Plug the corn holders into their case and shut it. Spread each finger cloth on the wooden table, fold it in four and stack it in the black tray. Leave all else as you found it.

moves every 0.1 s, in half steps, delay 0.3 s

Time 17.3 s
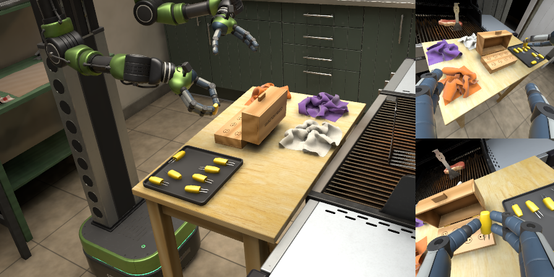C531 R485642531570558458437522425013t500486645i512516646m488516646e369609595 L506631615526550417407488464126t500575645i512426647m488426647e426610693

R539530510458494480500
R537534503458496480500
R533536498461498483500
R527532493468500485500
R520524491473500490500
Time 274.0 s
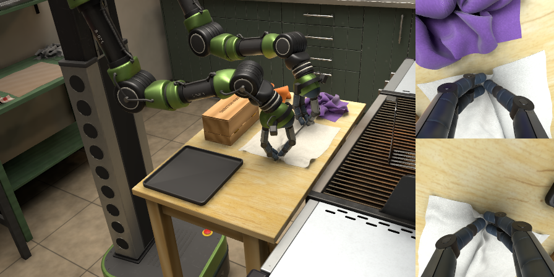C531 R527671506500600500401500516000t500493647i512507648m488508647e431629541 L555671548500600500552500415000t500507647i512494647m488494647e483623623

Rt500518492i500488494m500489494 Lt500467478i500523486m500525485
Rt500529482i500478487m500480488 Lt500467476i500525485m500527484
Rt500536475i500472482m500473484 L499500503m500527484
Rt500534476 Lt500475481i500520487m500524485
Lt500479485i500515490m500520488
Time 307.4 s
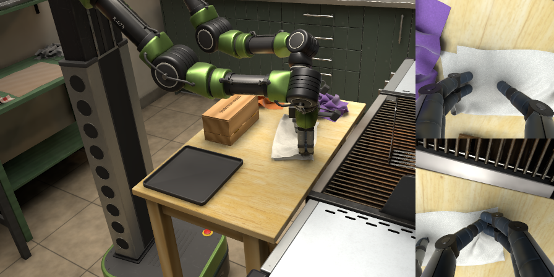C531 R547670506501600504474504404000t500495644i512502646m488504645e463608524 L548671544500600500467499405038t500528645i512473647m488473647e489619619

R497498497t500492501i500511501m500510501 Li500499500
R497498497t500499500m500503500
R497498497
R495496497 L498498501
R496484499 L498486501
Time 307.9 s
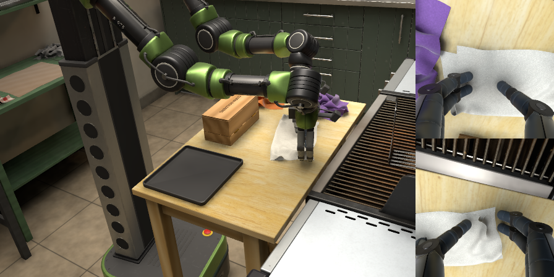C531 R546670505501600504474504404041t500470646i512528647m488528647e463608524 L548671544500600499467499405038t500528645i512473647m488473646e489619619

R496472501 L498472501
R499458503 L499458503
R499450504 L496450501i500501500
R499448509499504503500 L488446502497502497500
R499450515499508504500 L479448499496504495500
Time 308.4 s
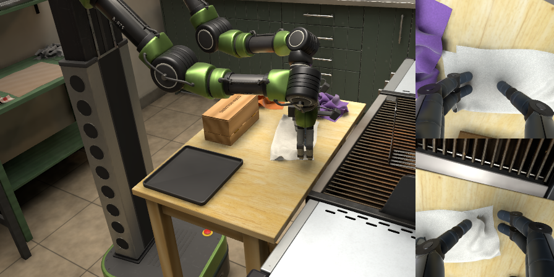C531 R546667504501600504474504404040t500471645i512528647m488528646e463608524 L548669544500600499468499405038t500528645i512473647m488473646e489619619

R499456523499512504500 L466454499496504493500
R500460532499516504500 L457460497495506491500
R500464540500522506500 L446462495494506489500
R500466546500526506500 L439462493494508487500
R502470544500524506500 L441466494494508487500
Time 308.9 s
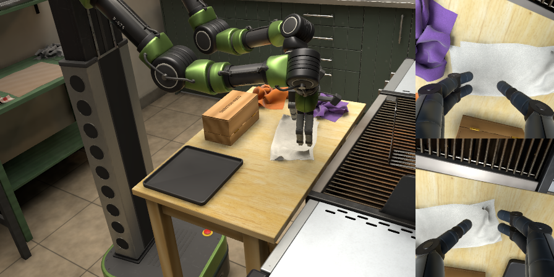C531 R546658506500600503469503405040t500471645i512528647m488528646e463609525 L545658544503600497466498406038t500528645i512473647m488473646e487620619

R502476537499520504500 L450472495494506489500
R499484523499512503500 L468484498
hold
R499496504
L498498501
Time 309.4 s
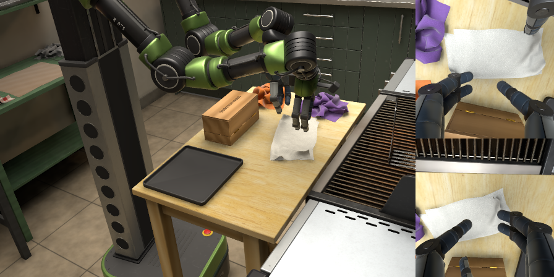C531 R547652514496600503454501411040t500471645i512528647m488528646e462611529 L534652542511599493461497408038t500528645i512473647m488473646e479624622

hold
hold
R500504506500498500500 L497502499500494500500t500501500i500498500m500498500
R503510510500496500500 L496510495501486502500
R507516515500494500500 L495518491501478504500
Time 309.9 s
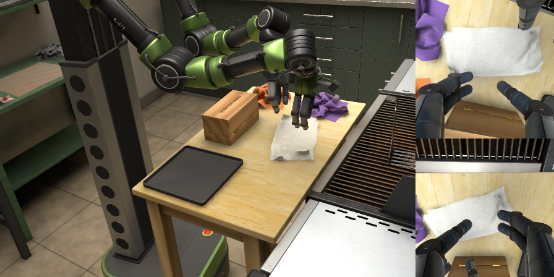C531 R547651515496600503453501412040t500471645i512528647m488528646e462611530 L533651542511599492461497408038t500528645i512473647m488473646e478625623

R510518518500492500500 L496522487501472504500t500501500
R511520520499490498500 L496524487499470504500
R511520520499490498500 L496524487499468504500
R509522520499490498500 L496524487499468504500
R511522520499490498500 L495524485499468504500
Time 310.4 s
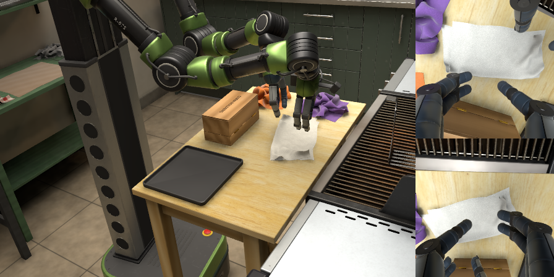C531 R548654517495600503456501410040t500471645i512528647m488528646e462611530 L533654540510599494473497404041t500529645i512472647m488472646e477625623

R511522520500490500500 L495526485501468504500
R511522520502490499500 L495526485501468504500
R511522520502490499500 L495526485499468504500
R511524520501490497500 L495526485500468506500
R511524522499490498500 L496524487500466506500
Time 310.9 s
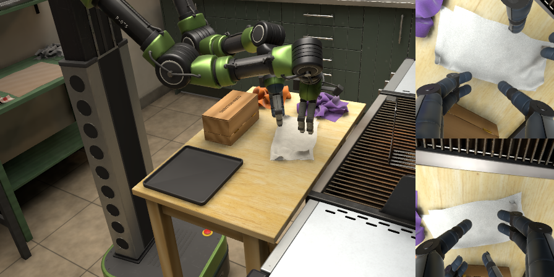C531 R551659521496600502463501407040t500471645i512528647m488528646e464609532 L532660537508600497496497400041t500530645i512472647m488471646e476625622

R511526522499488498500 L496524487499468504500
R511532522499488498500 L494528489501474502500
R509540520499490498500 L496532493501482502500
R507538515 L497532497
R502530508 L497526499
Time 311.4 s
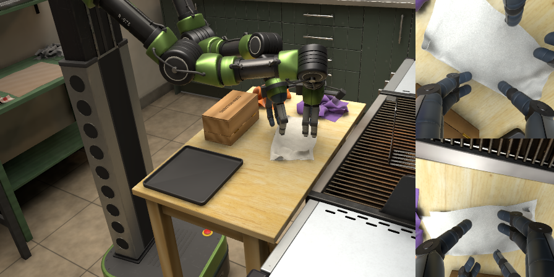C531 R554664525496600503470501405040t500471645i512528647m488528646e467607533 L531665534504600499519498402041t500530645i512471647m488471646e475625621

R499518504 L498516501500498500500
L499508503
hold
hold
R498500501i500500499
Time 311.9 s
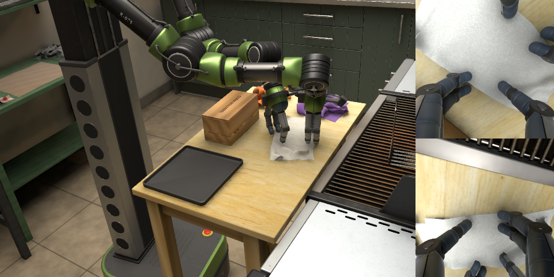C531 R555671527497600502474501404040t500471645i512528647m488528646e469606533 L531671533503600499525498403041t500530645i512472647m488471646e474625620

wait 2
Rt500503500i500497500m500497500 Lt500497500i500503500m500503500
Rt500505500i500496500m500496500 Lt500495500i500505500m500504500
Rm500496500
Rt500505500i500496500m500496500 Lt500495500i500504500m500504500
Rt500505500i500496500m500496500 Lt500495500i500504500m500504500
